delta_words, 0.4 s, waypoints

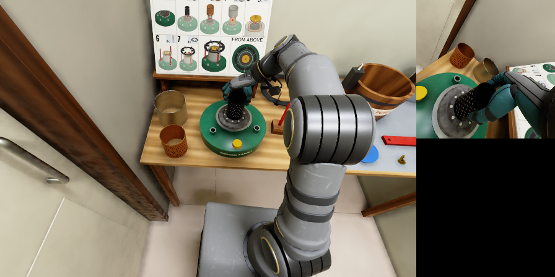R 96 468 464, -1 100 1, -96 -1 26, 55, tips 13 4 105, 18 71 105, 3 71 105. Base. Head 6 56. Camera 1363, 0 83 55, 100 0 0

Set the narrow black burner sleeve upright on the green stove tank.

R left 10 up 41 near 4 tipaway 0 open 3t500498500i500501500m500501500 B500500500
